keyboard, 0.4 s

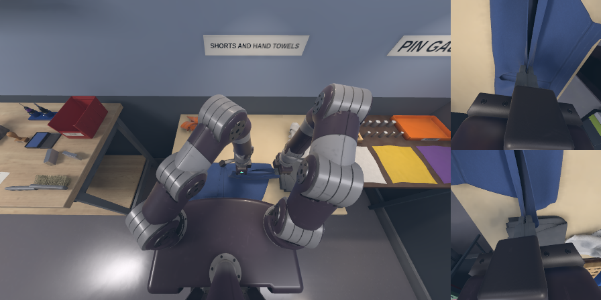R 272 725 317, 0 100 1, -1 -1 100, 3. L 73 725 317, 1 100 1, 0 1 -100, 4. Base. Head 0 58. Camera 1624, 0 85 53, 100 0 0

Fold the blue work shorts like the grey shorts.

R> f38 s31 z3 L> f38 s31 x4
